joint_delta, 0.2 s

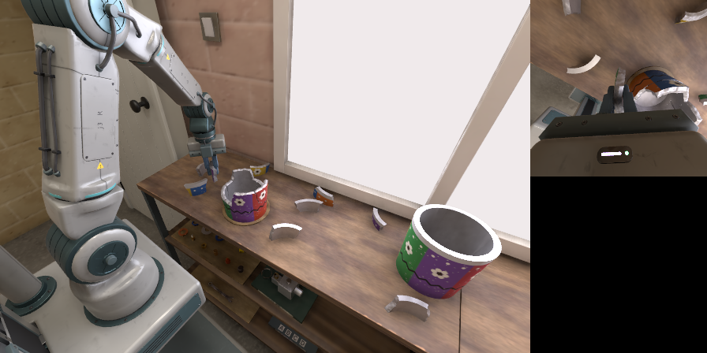R joints -1 16 19 123 -11 43 -18, 441 112 119, 0 -4 -100, 71 -70 3, 13. Torso joints 462. Camera 35 -432 579, 63 50 -60, 61 -80 -2

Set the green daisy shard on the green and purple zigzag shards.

R558407529574538501323487
